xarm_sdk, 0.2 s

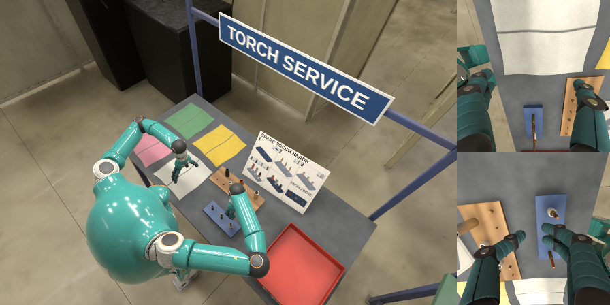R 373 -253 972, 0 1 -100, -100 2 0, 25, tips 0 -22 145, 12 20 146, -12 21 146. L 341 94 988, -1 -1 -100, 100 -10 -1, 126, tips 0 75 145, 12 -74 147, -12 -74 147. Base. Camera 6 -566 2166, 41 41 -82, 70 -71 0
right.set_servo_cartesian([373.2, -253.2, 971.9, 179.9, 0.5, -91.3])
right.set_gripper_position(172)
right.move_thumb(0.0, -21.9, 145.0)
right.move_index(11.5, 20.1, 146.2)
right.move_middle(-11.5, 21.2, 146.4)
left.set_servo_cartesian([341.2, 94.5, 987.8, -179.2, 0.5, 84.4])
left.set_gripper_position(850)
left.move_thumb(0.0, 75.1, 145.5)
left.move_index(11.5, -74.0, 146.6)
left.move_middle(-11.5, -74.0, 146.6)
base.move(0.0, 0.0, 0.0)

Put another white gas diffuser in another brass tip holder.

right.set_servo_cartesian([398.6, -242.2, 973.4, 180.3, 0.2, -91.8])
right.set_gripper_position(174)
right.move_thumb(0.0, -21.2, 144.9)
right.move_index(11.5, 19.6, 146.1)
right.move_middle(-11.5, 21.3, 146.4)
left.set_servo_cartesian([340.9, 94.4, 988.2, -179.2, 0.5, 84.4])
base.move(-0.2, 0.0, 0.0)
